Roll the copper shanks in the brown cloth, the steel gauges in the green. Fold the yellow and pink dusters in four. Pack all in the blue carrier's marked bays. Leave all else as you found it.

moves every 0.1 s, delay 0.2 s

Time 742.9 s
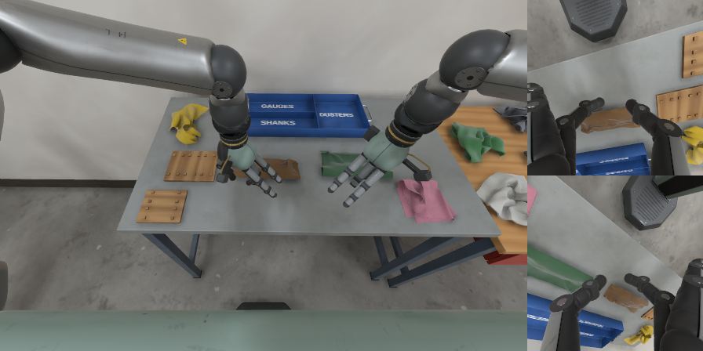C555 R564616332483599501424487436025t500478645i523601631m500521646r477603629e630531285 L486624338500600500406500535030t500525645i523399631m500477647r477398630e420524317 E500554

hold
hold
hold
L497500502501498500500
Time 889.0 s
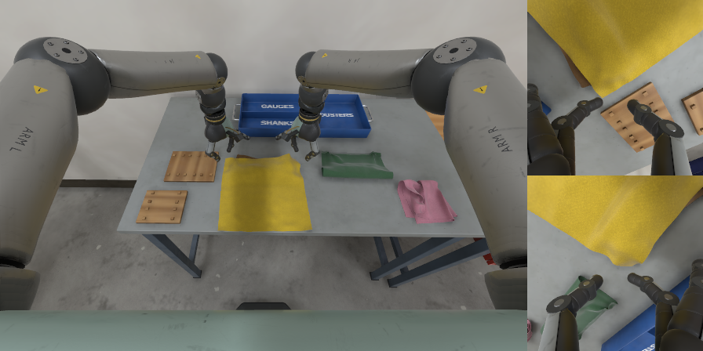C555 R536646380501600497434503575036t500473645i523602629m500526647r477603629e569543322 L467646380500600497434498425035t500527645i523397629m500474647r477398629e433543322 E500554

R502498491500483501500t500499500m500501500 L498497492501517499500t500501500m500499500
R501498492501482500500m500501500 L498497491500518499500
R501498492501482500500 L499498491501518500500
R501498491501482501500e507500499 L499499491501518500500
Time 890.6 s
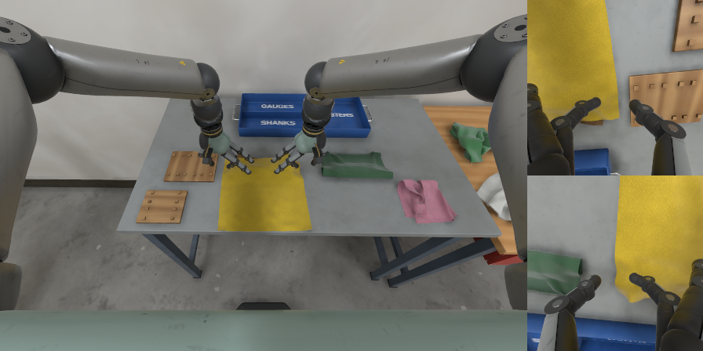C555 R537646367500600500402500478041t500470645i523602629m500529647r477603629e581536319 L466646367499600500402499522041t500530645i523397629m500471647r477398629e421537319 E500554

R500502490500482500500t500499500m500501500 L501501490500518500500t500502500m500499500
R500501490499482500500e503506500 L501501490500518500500t500501500
R499501491499482500500t500499500m500501500e504507500 L501501491500518500500t500502500m500499500
R499502491500483500500 L500501492500517500500t500501500e497505500
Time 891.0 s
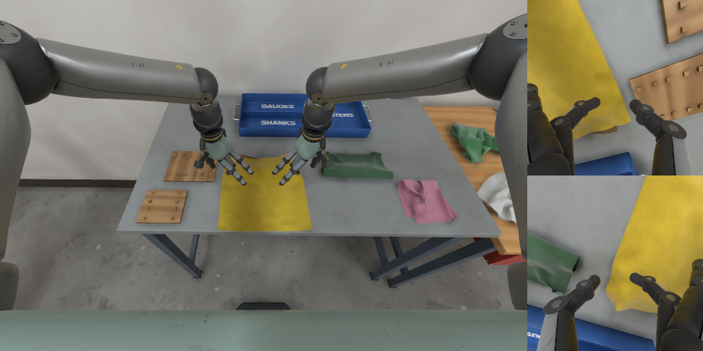C555 R537647363500600500412501452043t500469645i523602629m500530647r477603629e582535319 L466647363500600500412500548043t500531645i523397629m500470647r477398629e420536319 E500554

R499502493500484500500 L501501493500516500500e499507501
R499502493500484500500 L500503492500516500500e501504501
R499502493500483500500 L501502493500517500500
R499503493500483500500e501508501 L501503493500517500500
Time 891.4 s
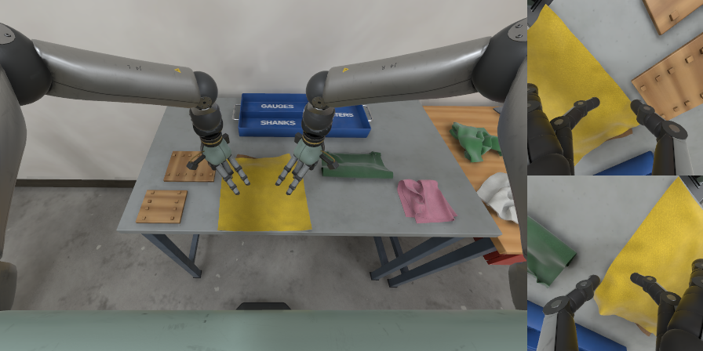C555 R536647360500600500428500431044t500468645i523602629m500530647r477603629e584536319 L466647360500600500427500569045t500532645i523397629m500470647r477398629e418537319 E500554

R499504493500483500500e502510501 L501504493501517500500
R500505493501483500500 L501504494501517500500
R498504494501483500500 L500504494500517500500
R499504494500483500500 L500505493500517500500e499508501
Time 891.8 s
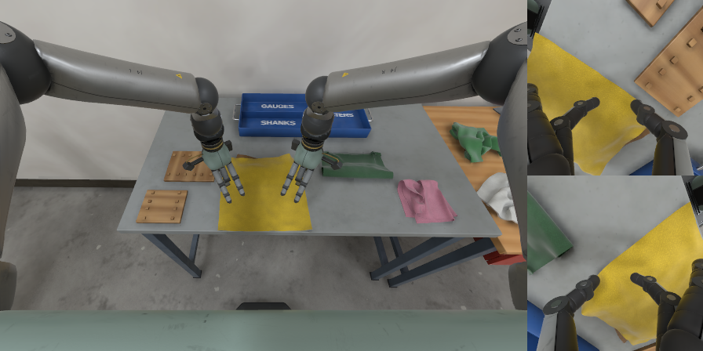C555 R536649358501600500448500414044t500468645i523602629m500530647r477603629e585537319 L467649357499600501448499586045t500532645i523397629m500470647r477398629e418536318 E500554

R499505494500483500500 L501506493500517500500e498510501
R498505494500484500500 L500506494500516500500
R498505495500485500500e501509501 L501505495501515500500
R499505495501487500500e502511501 L501504495501513500500
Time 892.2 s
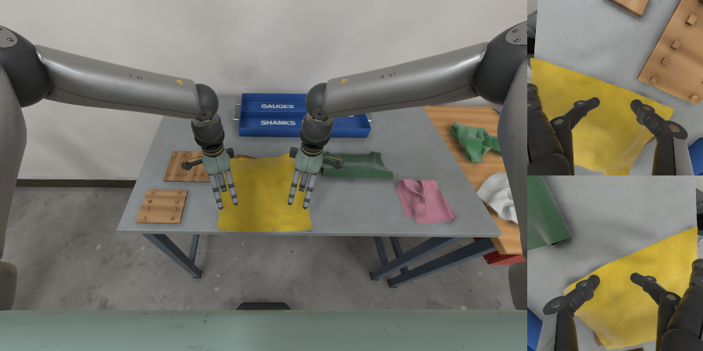C555 R535652356500600501472501404044t500468645i523602629m500530647r477603629e584537319 L467652355499600501472499596045t500532645i523397629m500470647r477398629e418538319 E500554

R500504495501489500500 L501503496500511500500e499508501
R500503496500491500500 L501502497500509500500e498512501
R499502497500493500500 L499503496500507500500
R499501498500495500500 L499501498500505500500
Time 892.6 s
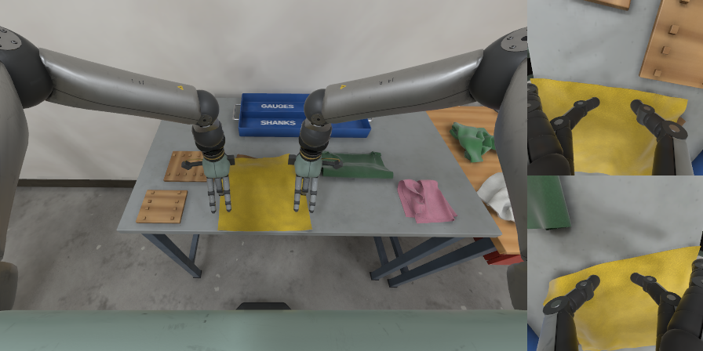C555 R534654354500600502492502400044t500468645i523602629m500530647r477603629e585539319 L467654354499600501492499600045t500532645i523397629m500470647r477398629e417539319 E500554

L500500498
hold
hold
hold
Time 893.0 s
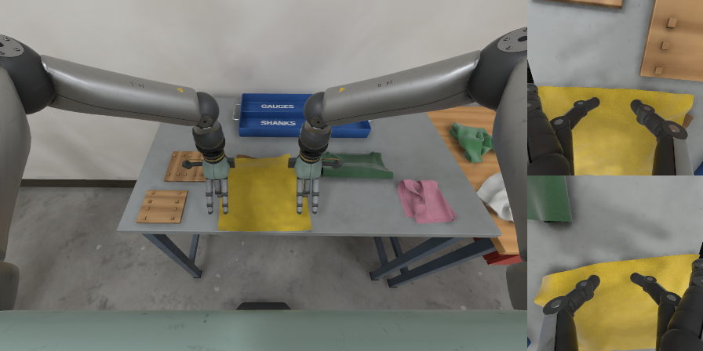C555 R535655353501600502500502400044t500468645i523602629m500530647r477603629e585539319 L467655353500600501500499600045t500532645i523397629m500470647r477398629e417540319 E500554

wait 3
R499499499
hold
hold
R501504499 L501504500501500500500
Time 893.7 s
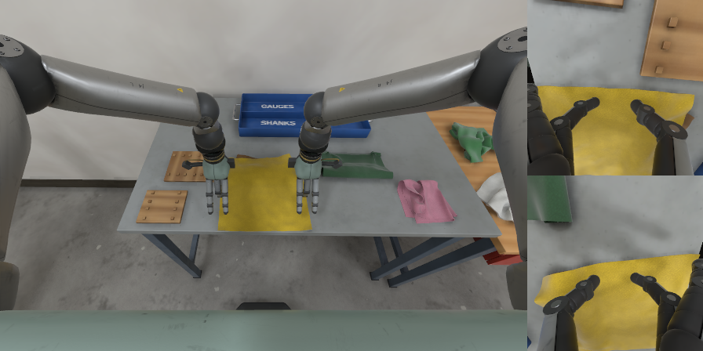C555 R534655353500600502500502400044t500468645i523602629m500530647r477603629e584539319 L467655353500600501500499600045t500532645i523397629m500470647r477398629e417540319 E500554

R501508499 L502509500
R501510499 L503511500
R502509499 L502509501501500499500
R502506498 L501505500
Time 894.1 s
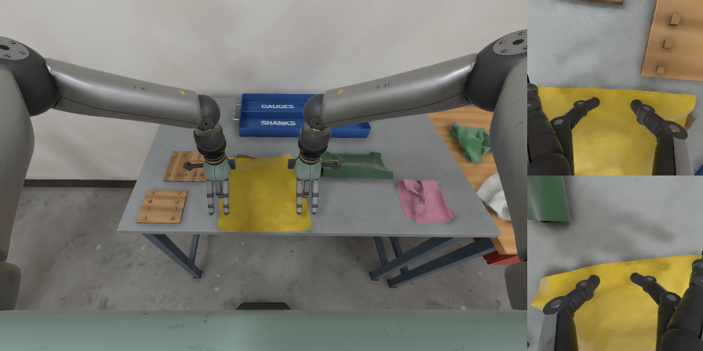C555 R534657353500600502500502400044t500468645i523602629m500530647r477603629e584540319 L468657353499600502500498600045t500532645i523397629m500470647r477398629e418542319 E500554

hold
hold
hold
hold
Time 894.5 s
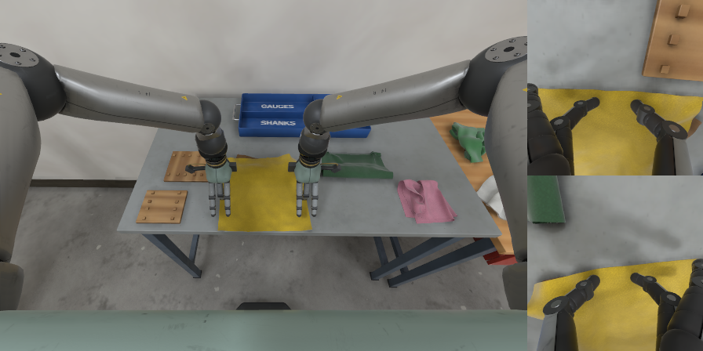C555 R535660353500600502500502400044t500468645i523602629m500530647r477603629e584542319 L468660354500600502500498600045t500532645i523397629m500470647r477398629e418544319 E500554

hold
hold
L501499500
hold
L500499499
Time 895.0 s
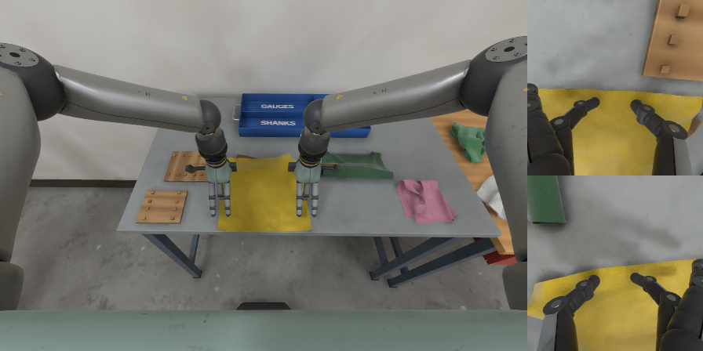C555 R535660353500600502500502400044t500468645i523602629m500530647r477603629e584542319 L468660354500600503500497600045t500532645i523397629m500470647r477398629e418544319 E500554

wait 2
R500501499500499501500 L500500498
R500502499 L500502498
R500504499 L500504498
R499506499 L499504499499500501500
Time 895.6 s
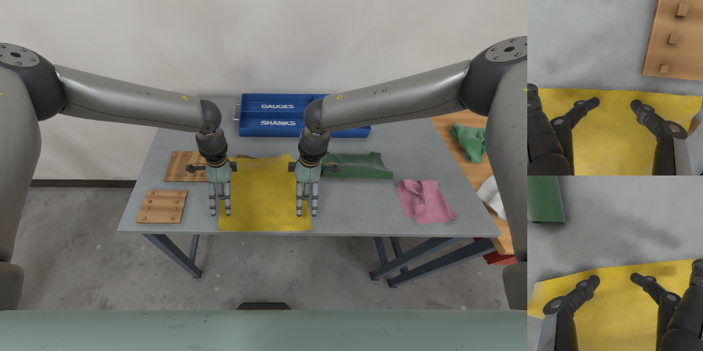C555 R535660353500600502501502400044t500468645i523602629m500530647r477603629e584542319 L469660354500600503500497600045t500532645i523397629m500470647r477398629e418544319 E500554

R499505499 L499504499
R499503499e502510500 L499503499
R500503498e502509500
Re501505500
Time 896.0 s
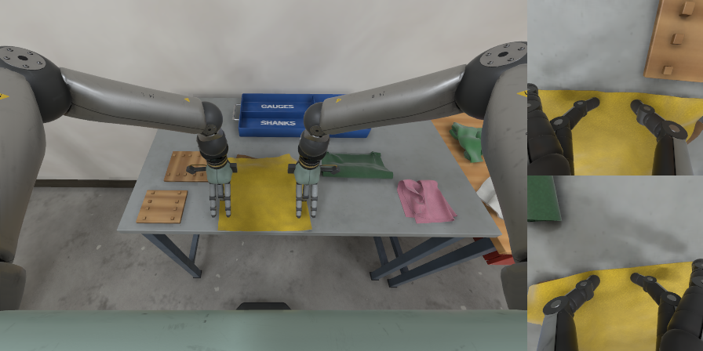C555 R535662354500600502501502400044t500468645i523602629m500530646r477603629e584544320 L468662354500600501500499600045t500532645i523397629m500470646r477398629e419545320 E500554

Rt500499500m500502501 L500503499m500499501
Lm500499501
hold
hold
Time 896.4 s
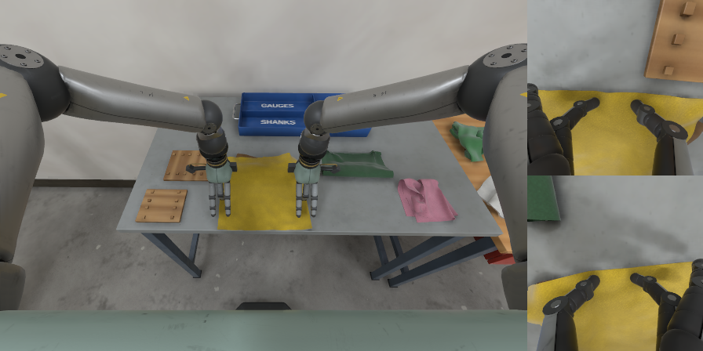C555 R535661354499600502501502400044t500468645i523602629m500530646r477603629e585544320 L468660354499600502500498600045t500532645i523397629m500470646r477398629e419544320 E500554

Rt500499499m500502501 Lm500498501
Rt500501500m500501501 Lt500499500m500499501
Rt500503500m500497500 Lt500497499m500503500
R500502500500501500500t500507499i500497503m500490498r500497502 L500503500500499500500t500493498i500504504m500510498r500503503
Rt500512497i500494505m500483496r500494505 Lt500488497i500506505m500517496r500505504
R500502499500501500500t500516496i500494505m500478494r500494505 Lt500485496i500506505m500521494r500506505
R500501498500501500500t500514497i500494505r500494505 L500501498500499500500t500486497i500506505m500517495r500506505
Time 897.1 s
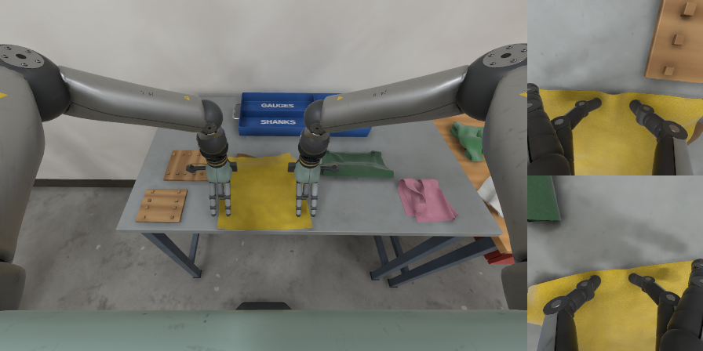C555 R535661354499600502500502400036t500471644i523601630m500525645r477601631e585544320 L468661354499600501499499600036t500529644i523399630m500475645r477399630e419545320 E500554

Rt500508499i500494505m500493499r500494505 L500501498t500490499i500506505m500509498r500506505
R501500499500501500500t500503501i500493505m500501502r500493505 L500500499500499500500t500495501i500507505m500501502r500507505
Ri500494504m500503503r500494504 L500499499500499500500t500499501i500506504m500497503r500506504
R500500500500501500500t500499502i500499501m500504503r500498501 L500500499500499500500t500502502i500501501m500495503r500501501
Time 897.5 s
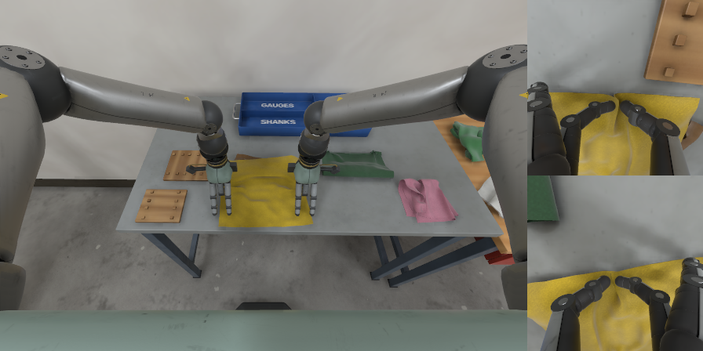C555 R534662354499600502499502400005t500485641i523594636m500508641r477594636e585545319 L468661354499600502498498600004t500515641i523406637m500493640r477406636e419545320 E500554

Rt500496502i500507495m500507503r500507495 L500500500500499500500t500504502i500493495m500493503r500494495
R500500500500501500500t500493503i500510492m500510504r500511491 L500500500500499500500t500507503i500488491m500490504r500489491
R500501500500502500500t500494502i500506495m500509503r500511491 L500501500500499500500t500506503i500490492m500493503r500490492
R501501500t500495502i500505496m500508503 L500501499500499500500t500506503m500493503
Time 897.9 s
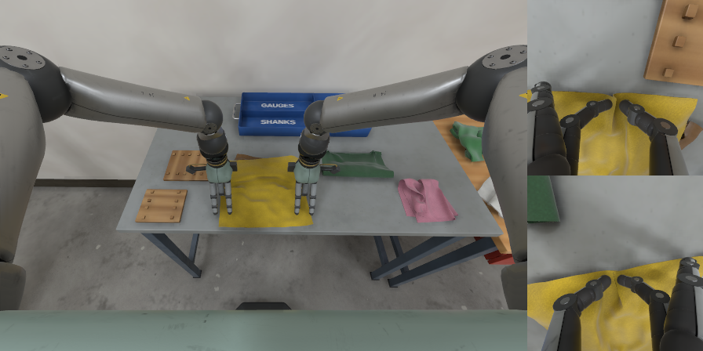C555 R534661354499600502498502400009t500485643i523595636m500511644r477594636e585545320 L468661354499600502496498600010t500515642i523406636m500487644r477406636e419545320 E500554

Ri500507494m500506503 L500502499t500504502m500496502
R500501499500501500500t500501500m500501501r500501499 L499502500500499500500t500501501m500500501
Rt500505499i500502498m500494499r500496503 Lt500495499i500501501m500508498r500503503
R501502500500501500500t500511496i500497502m500487495r500494505 L499502500500499500500t500490496i500504504m500515494r500506505
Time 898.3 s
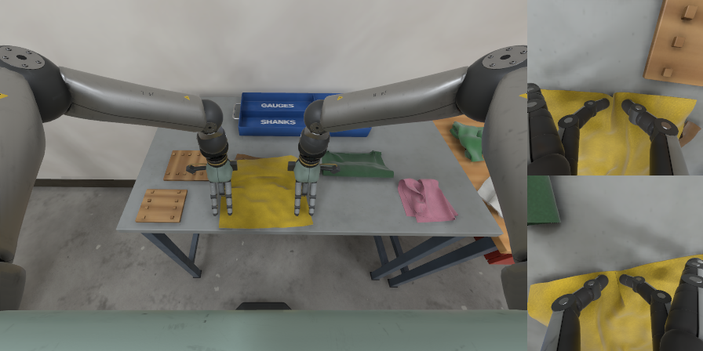C555 R535661355499600502496502400015t500481644i523599632m500513645r477602629e585545320 L469660355499600502495498600017t500519644i523398630m500484646r477398629e419545320 E500554

Rt500514495i500494505m500483493r500494505 Lt500486495i500508506m500520491r500506505
R500500500500501499500t500512496i500494505m500486494r500494505 L500502499500499500500i500507506r500506505
Rt500509497i500496503m500490496r500494505 Lt500490497i500506505m500512495r500506505
R500499499500501500500i500496503r500493504 L500500498500499500500i500507505r500507505
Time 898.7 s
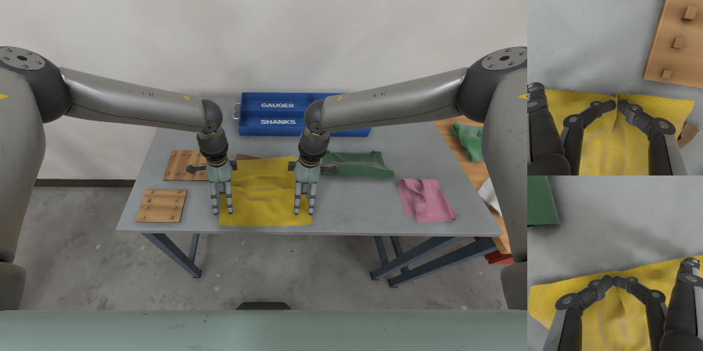C555 R535662355499600502494502400000t500489642i523594636m500503641r477597634e585545319 L468661355499600502494498600000t500512642i523404635m500494642r477403634e419545320 E500554

Rt500509497m500489496r500493504 L499501499499499500500i500505504m500513495
R500499500500501500500r500493504 L499501500499499500500t500490496
Ri500498501r500493504 L499501499500499500500m500514494r500504502
R499500499500501500500t500510496m500488494r500493504 Lr500505503
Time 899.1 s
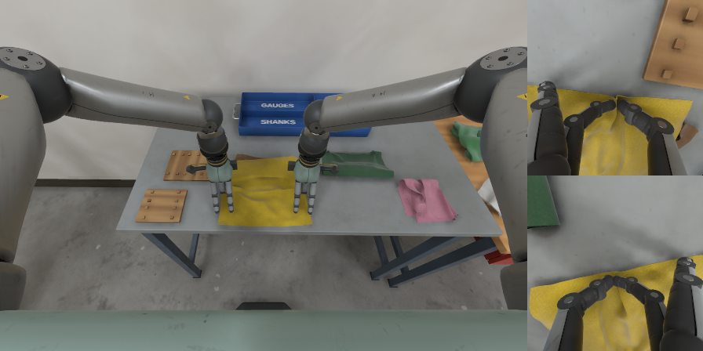C555 R535662355500600501493501400000t500490642i523590639m500503642r477588639e584545320 L468661355499600502492498600000t500511643i523411640m500494643r477410639e419545320 E500554

Rr500493503 Lr500505503
R500500499i500497501m500488494r500494503 Li500501500r500505503
Ri500496502
Rt500510496i500495503m500487494 Li500502501r500502501
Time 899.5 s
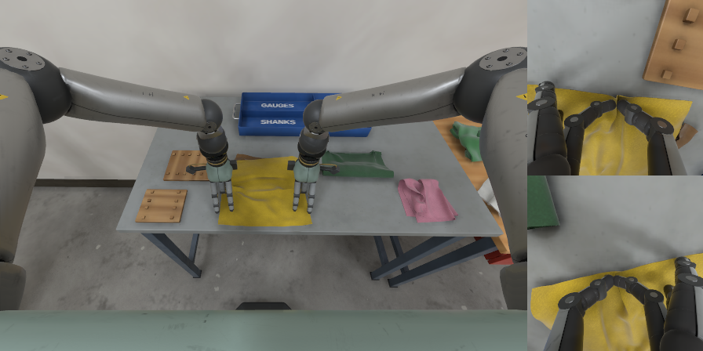C555 R535662355500600501492501400000t500490643i523588640m500503643r477580644e584545320 L468661355500600502491498600000t500512643i523411640m500494643r477415642e419545320 E500554

Ri500494503 Li500505503
Ri500496502 Li500506503
Rt500511495m500486493 Li500504502r500501500
Ri500498501 Li500503501
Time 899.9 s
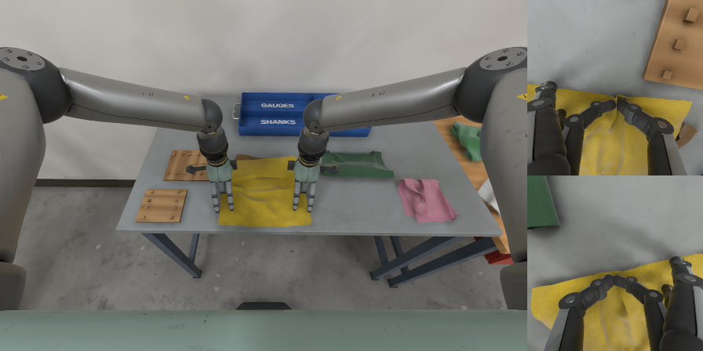C555 R535661355500600501492501400000t500491643i523582644m500503643r477578645e584545320 L468661355500600502491498600000t500512643i523415642m500494643r477418644e419545320 E500554

Li500503501r500501500
Ri500498501 Li500503501r500503501
Li500503501
hold
Rt500510496m500488494
R500499499501499500500t500507497m500491496
R500499499501498500500t500506498m500493497 L500500499500502500500
R500497499500496500500t500504498i500503498m500495498r500504498 L500499499500504500500
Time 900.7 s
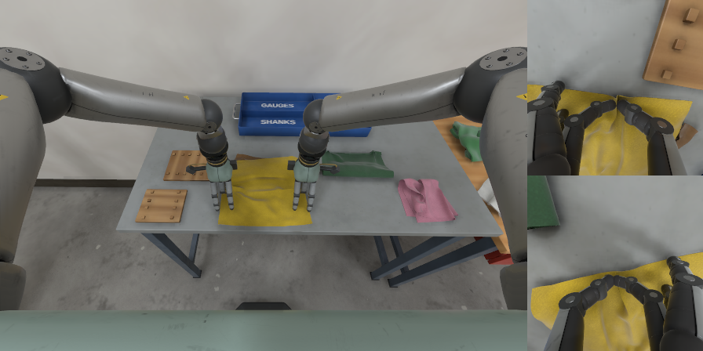C555 R535661355500600501492501400000t500491643i523580645m500503643r477578645e584545320 L468661355500600502491498600000t500512643i523422645m500494643r477422645e419545320 E500554

R501495498500495500500t500501500i500513493m500502501r500514492 L500497499500505500500
R501495498501495500500t500494501i500514492m500510503r500518489 L500496499500504500500t500489496
R500495498t500497502i500513491m500508503r500517489 L500495499500503500500
R500495498500498499500t500494501i500507494m500509502r500514490 L501495499500502500500m500515493
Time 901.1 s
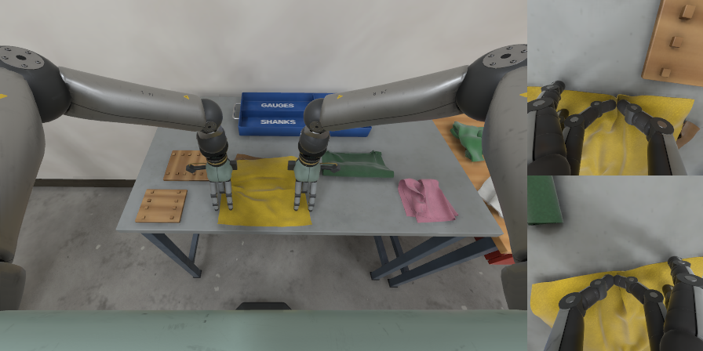C555 R535660354499600502497502400000t500490644i523584643m500504644r477582643e585544319 L468660355500600502496498600000t500512643i523422645m500494643r477422645e419545320 E500554

R500496499t500498501i500507495m500503501 L501495499
R500496499500500500500t500495500i500506495m500505500 L500495499t500488495
R500496499t500499500m500501500 L500495499
R500496499t500496500m500504500 L500494499
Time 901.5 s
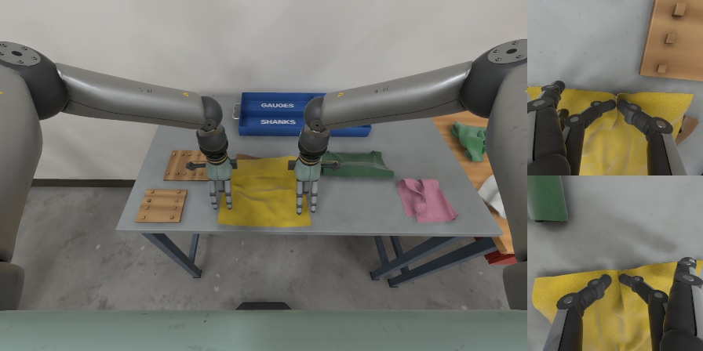C555 R535659354500600502501502400010t500485645i523593637m500513647r477602630e585543319 L469659355500600502499498600000t500512644i523422645m500494644r477422645e419543320 E500554

R500496498t500499500i500504496m500501500 L500494499
R500496498t500496500m500504500 L500494499
R501496499t500499500m500501500 L501495499
Rt500496500i500505496m500504500 L501495499m500516492
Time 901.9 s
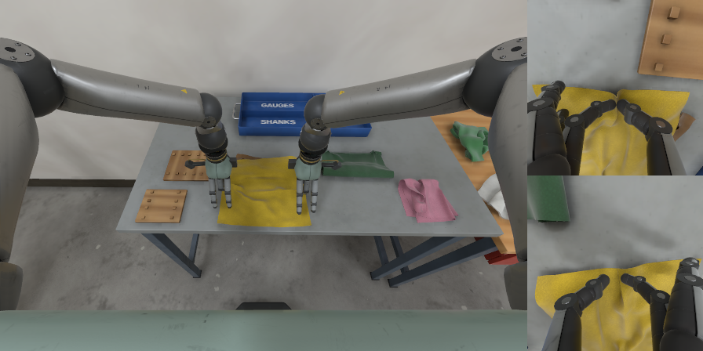C555 R535657354500600502500502400016t500482645i523595636m500516647r477603629e585542319 L469656355500600502499498600000t500511644i523422645m500494644r477422645e418542319 E500554

R500498499t500499500m500501500 L501496498
R500498499t500496500m500504500 L500497499
Rt500493500i500504497m500506500 L500498499
Rt500490500i500504496m500509500 L500498499
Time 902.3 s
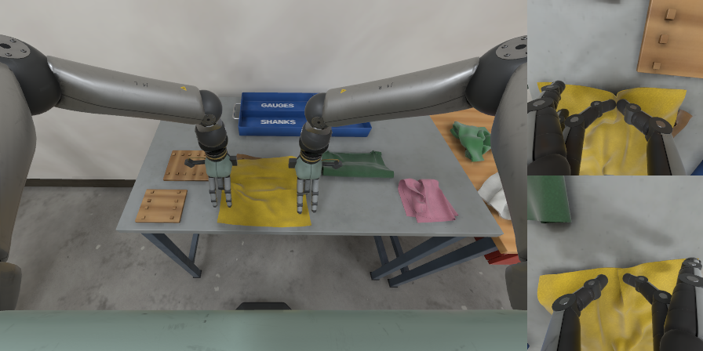C555 R535656354500600502500502400022t500480645i523597634m500519647r477603629e586541319 L469655355500600502499498600000t500511644i523422645m500494644r477422645e418541319 E500554

hold
R500499499i500503497m500505500
hold
Rt500501500m500499500
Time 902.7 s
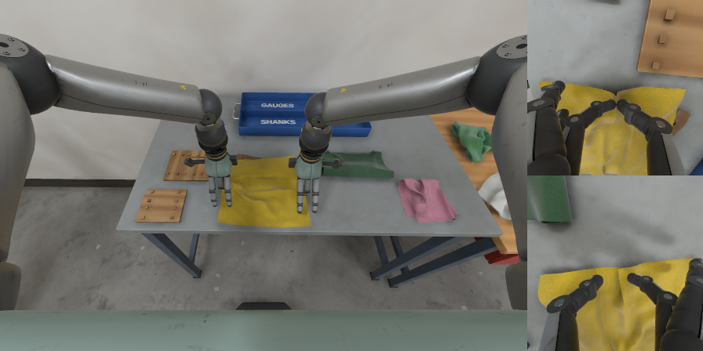C555 R535656354500600502500502400037t500472645i523601631m500527647r477603629e586541319 L469654355500600502499498600000t500511644i523422645m500494644r477422645e418541319 E500554

R500499498t500504499i500500501m500495499r500499501
Rt500501500i500501500m500499500r500499500
R499500498t500503500m500497500
R499501497t500504499i500499501m500495499
R499501497t500501500i500500499m500499500
